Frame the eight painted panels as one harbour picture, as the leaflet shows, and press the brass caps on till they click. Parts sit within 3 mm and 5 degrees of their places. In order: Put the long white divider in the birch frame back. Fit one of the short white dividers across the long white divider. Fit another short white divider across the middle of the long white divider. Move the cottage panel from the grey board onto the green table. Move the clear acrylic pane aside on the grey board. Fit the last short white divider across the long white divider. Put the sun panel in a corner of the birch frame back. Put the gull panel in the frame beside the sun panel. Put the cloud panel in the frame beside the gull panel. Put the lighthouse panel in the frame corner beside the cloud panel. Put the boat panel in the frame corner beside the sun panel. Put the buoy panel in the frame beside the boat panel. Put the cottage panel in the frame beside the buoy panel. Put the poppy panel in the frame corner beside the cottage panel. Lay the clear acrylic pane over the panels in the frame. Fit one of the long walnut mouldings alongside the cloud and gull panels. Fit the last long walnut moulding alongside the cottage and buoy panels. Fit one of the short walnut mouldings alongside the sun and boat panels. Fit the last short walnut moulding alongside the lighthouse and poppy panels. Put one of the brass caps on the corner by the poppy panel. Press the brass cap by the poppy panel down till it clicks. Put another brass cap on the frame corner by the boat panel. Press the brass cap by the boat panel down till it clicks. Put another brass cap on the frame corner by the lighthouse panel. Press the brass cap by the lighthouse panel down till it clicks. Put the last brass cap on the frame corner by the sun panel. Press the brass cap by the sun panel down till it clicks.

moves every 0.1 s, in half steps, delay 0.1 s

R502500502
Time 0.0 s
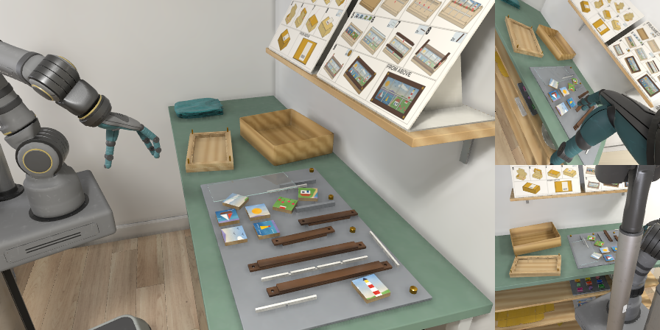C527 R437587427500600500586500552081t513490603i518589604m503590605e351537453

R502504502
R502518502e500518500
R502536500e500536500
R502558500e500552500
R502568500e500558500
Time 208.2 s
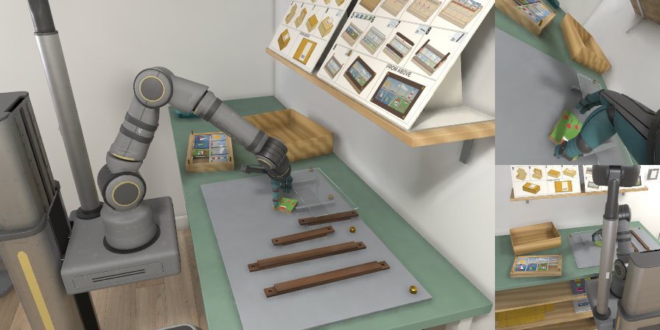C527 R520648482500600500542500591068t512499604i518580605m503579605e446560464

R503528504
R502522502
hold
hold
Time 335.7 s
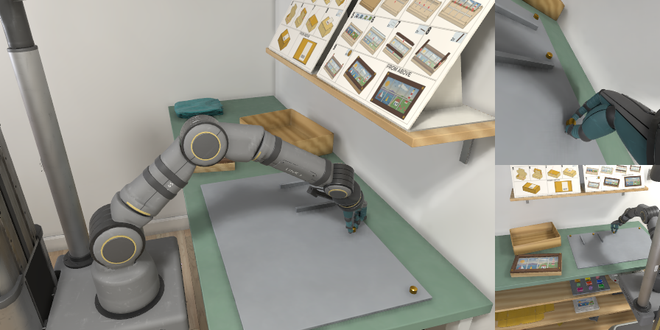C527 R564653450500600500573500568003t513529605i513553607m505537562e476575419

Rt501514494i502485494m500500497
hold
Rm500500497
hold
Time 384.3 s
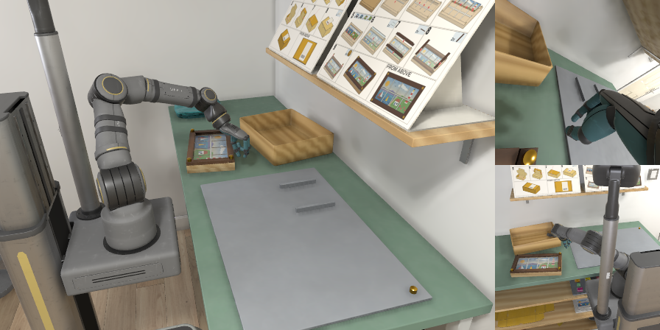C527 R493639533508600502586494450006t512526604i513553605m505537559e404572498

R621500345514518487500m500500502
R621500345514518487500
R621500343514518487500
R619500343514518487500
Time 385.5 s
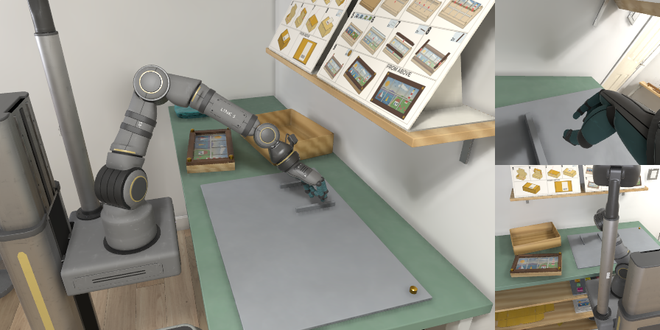C527 R545639463528594519569494428013t512521604i513558605m505537562e441565482

R596500327516520487500
R592500326516520487500
R592500326516520487500
R590500326516518485500
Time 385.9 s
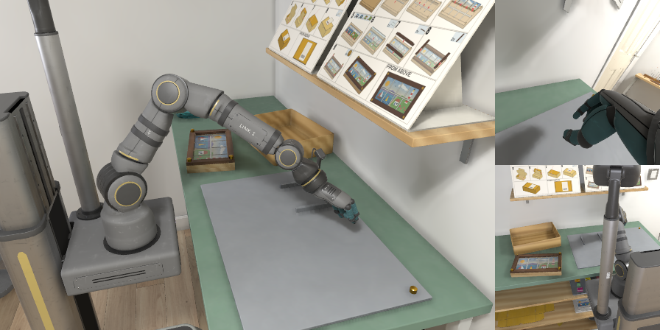C527 R559639438537590523561495421013t512521604i513558605m505537562e456567468

R588502328518518485500
R583504335516518485500
R575508349516516487500
R559528384512512490500
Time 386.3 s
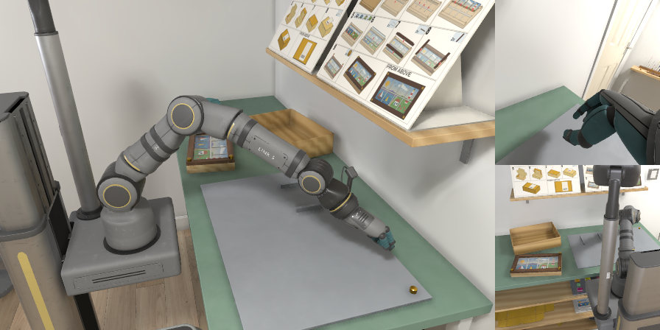C527 R572639412545586526553498415013t512521604i513558605m505537562e467575451

R541550422509508492500
R523560459
R511556482
R505538495
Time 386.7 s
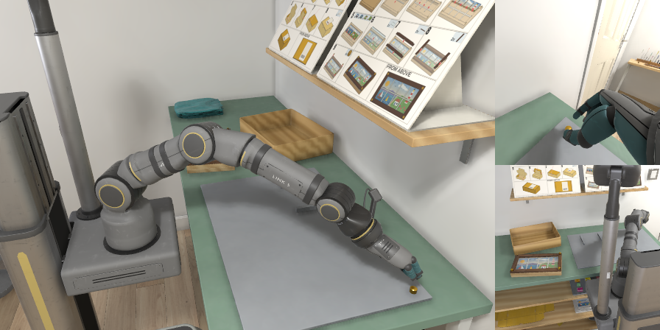C527 R580644397550582527548500412013t512521604i513558605m505537562e473587440

hold
hold
R500502502
hold
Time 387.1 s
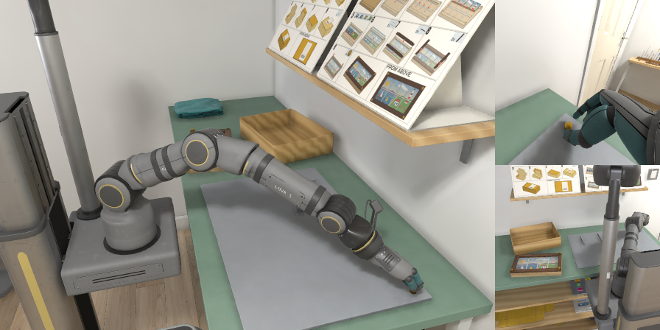C527 R580649396551582527548500412013t512521604i513558605m505537562e475589439

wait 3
R500500502
hold
hold
R504504499
R510508498
R511516496
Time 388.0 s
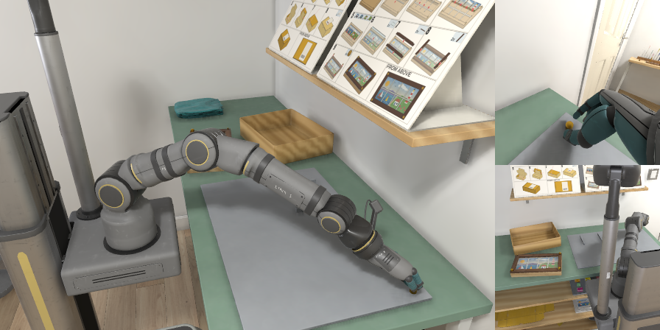C527 R580649397551582527548500412013t512521604i513558605m505537562e475589439

R513524496
R510526496
R506524497
R502516500
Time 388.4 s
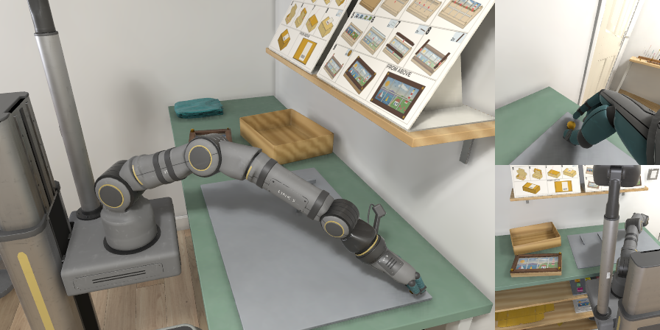C527 R582652396550582528548500412013t512521604i513558605m505537562e476593438

hold
hold
R500504500500500502500t500502500i500498500
Rt500504500i500496500
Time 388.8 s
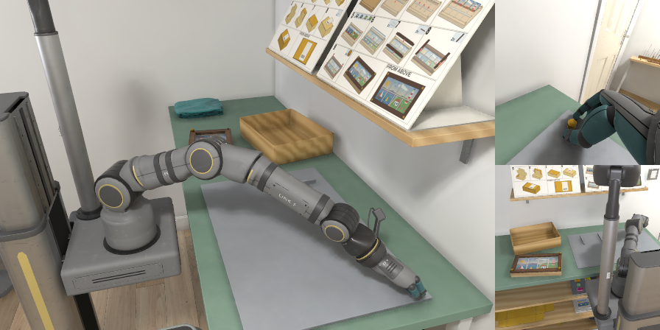C527 R582653396551582527548500412013t513522604i513558605m505537562e477594438

Ri500495500
Rt500504500i500495500
Ri500495500
Rt499503501i500494500
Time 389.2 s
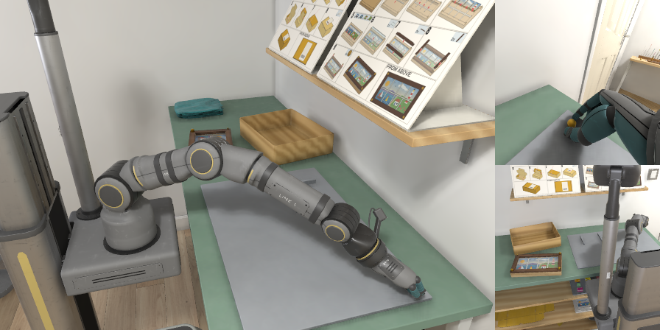C527 R582653396550582527548500412007t513526604i513554606m505537562e477594438

Rt500503501i501494500
Rt500504500i501493500
Rt500504498i501495498
Rt500509497i501490496m500500498
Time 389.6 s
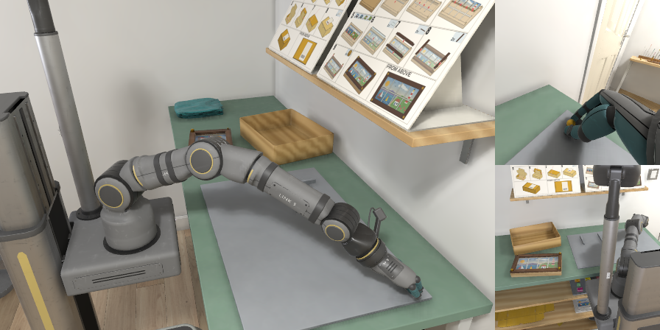C527 R582653396550582527548500412004t513527605i513550607m505537562e477594438

Rt500514495i502486494m500500497
hold
Rt500515495i502487495m500500497
Rt500514495
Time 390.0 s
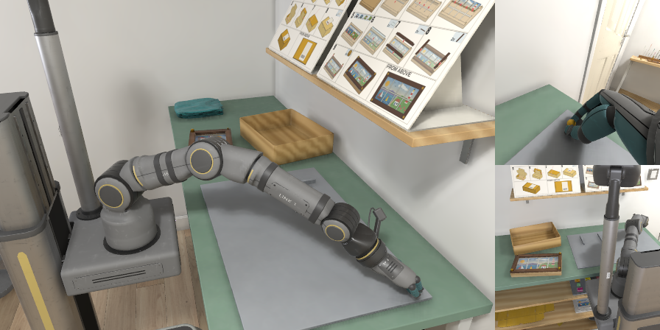C527 R582654396550582528548500412003t514528604i513549605m505537559e477594438

Rm500500497
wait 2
R500490500m500500498
R500474500
R500442500
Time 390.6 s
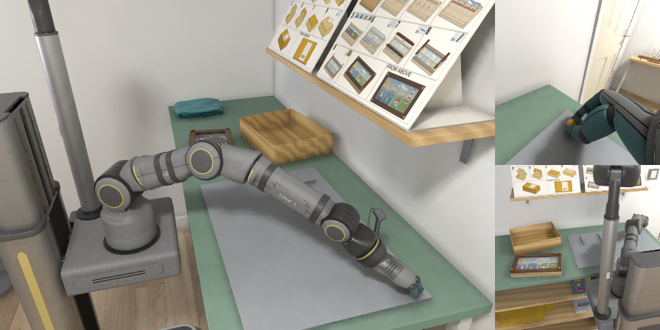C527 R582654396550582528548500412002t513528604i513549605m505537556e477594438

R500410502t501510497i502491497m500500498
R501394516500498500500t500506498i501494498m500501498
R500392536500494500500m500501499
R502418581500484500500m500500501
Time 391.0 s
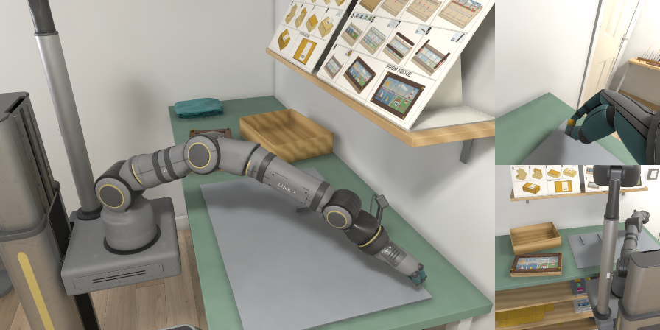C527 R582643396550582528548500412003t513528604i514550606m505537553e475590439

R501450626500476500500
R502476664500468498500
R502490684500466498500
R501496695500464498500
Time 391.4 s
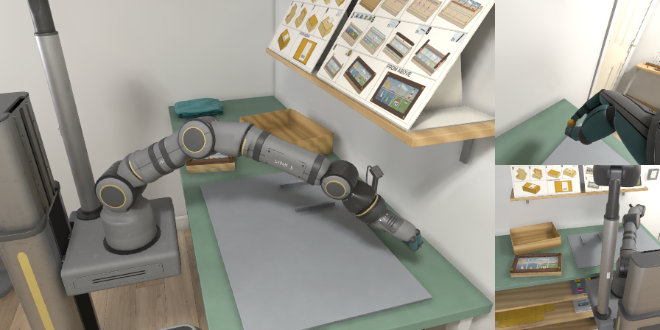C527 R583633411547582532556500417003t513527604i513550605m505537554e472583445

R502498697500464500500
R502500699500464500500
R502500697500464500500
R502500699500464500500
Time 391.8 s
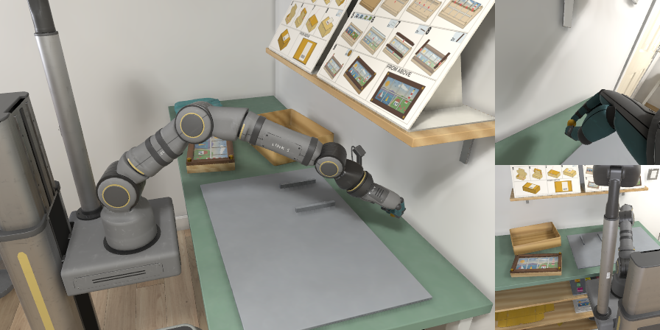C527 R583633440542582540570499429003t513527604i513550605m505537554e469578454

R504500698500462498500
R502500697500462498500t502507498
R497500695500462498500
R489498697502462498500t501508498i501492498
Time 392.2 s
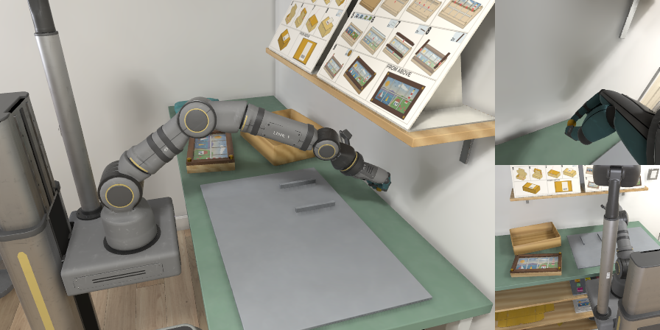C527 R584633470534582547582499443003t513527604i513550605m505537554e469579462

R479498696502462500500i501493498
R466498693502462500500t500509498i501491497
R452498689500460500500t501510497i502489496m500500499
R436498684500460498500t501511497i502488496
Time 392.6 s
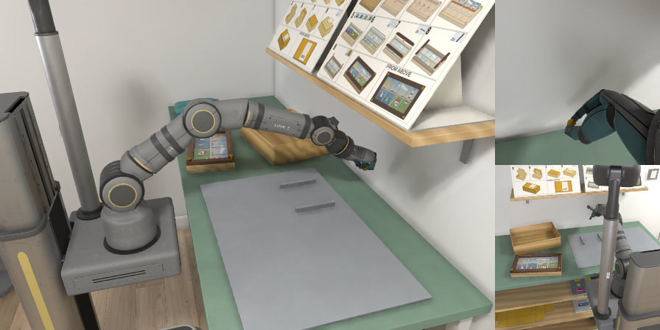C527 R582633499524582553592498460003t513528604i513550606m505537554e470582470

R424498680500460498500t501510497i502490497
R408498672500460498500t500509497i501492497
R395498664502460498500t500507498i501494498
R381498655502462500500m500500501
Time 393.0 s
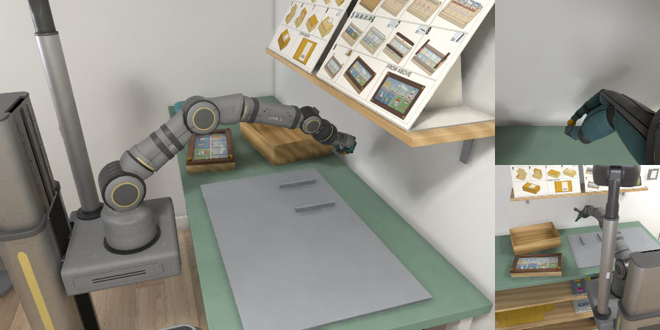C527 R572633527514582556598497479003t513528604i513549606m505537553e467582477

R369498647502462500500i501493498
R359498636500462500500
R352498629500464500500
R347498622500464498500
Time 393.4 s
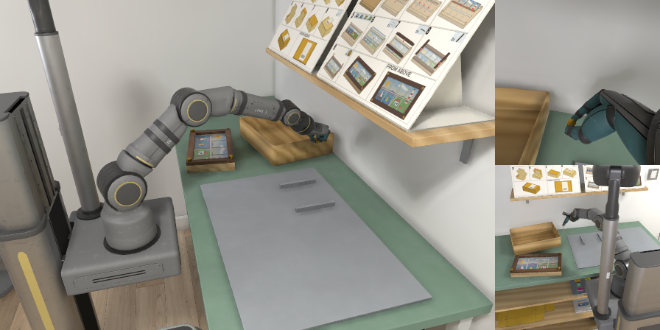C527 R554633550503581558600497499003t513528604i513550606m505537554e461578481

R344498618500464500500
R344498618500464500500
R344498616500464500500
R344498618500464500500
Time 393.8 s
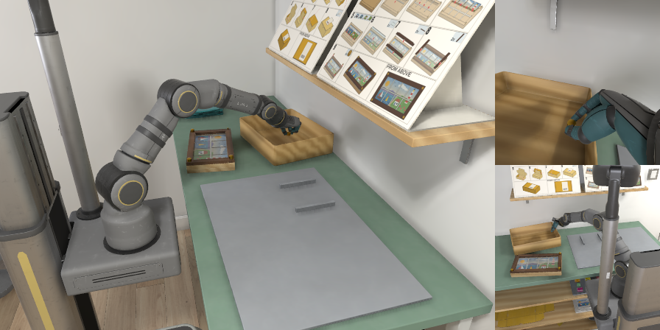C527 R531633568493581558598496517003t513528604i513550606m505537554e453573485

R342498619500464498500
R342498619500466500500
R344498616500466500500
R345498614500466500500
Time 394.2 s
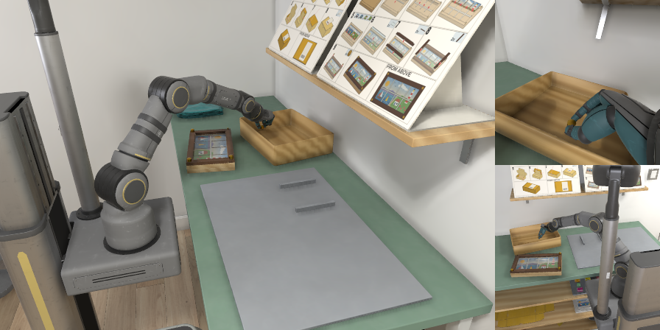C527 R507633587483582555594496535003t513528604i513550606m505537554e446572490

R354500608502466500500
R378516590502472500500i501492498
R406530569502478500500t501508498i502491497
R442542542t501510497i502489496m500500499
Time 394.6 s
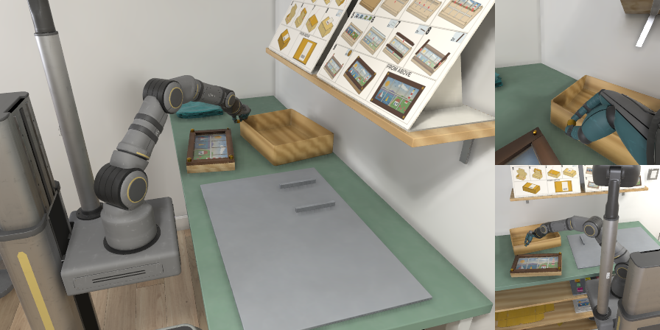C527 R485633603474582552586495550003t513528604i513550606m505537554e441576497

R469544522t501506499i501493498
R489532508500498500500t501507498
Rm500500501
hold
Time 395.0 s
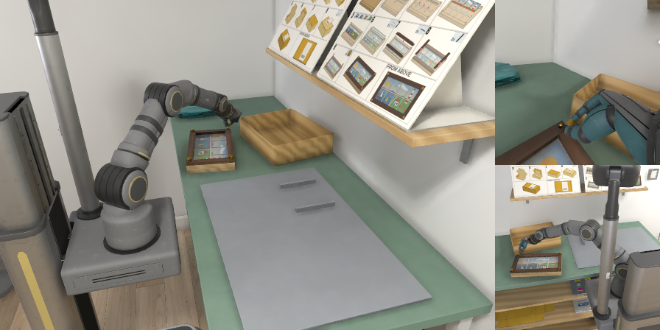C527 R478639609472582550584495555004t513527605i513550606m505537553e440579501

hold
hold
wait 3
R501498496
hold
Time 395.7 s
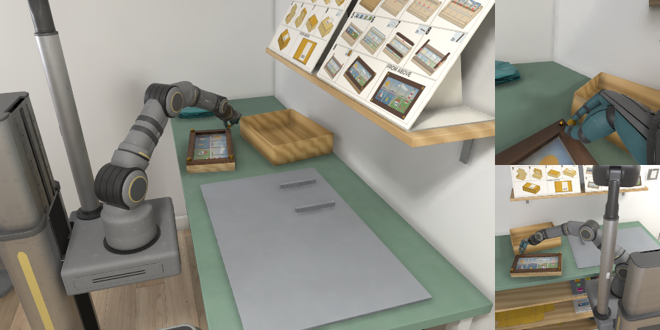C527 R478641609472582550584495555003t514528604i513550606m505537554e440580501

hold
hold
R502498498
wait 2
R500498500
R501500504
R499502506
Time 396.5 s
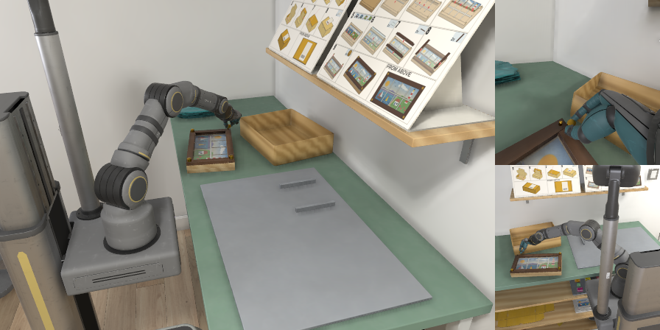C527 R478640609472582550584495555003t514528604i513550606m505537554e441579501

R498502511
R496502511
R496502513
R496502513
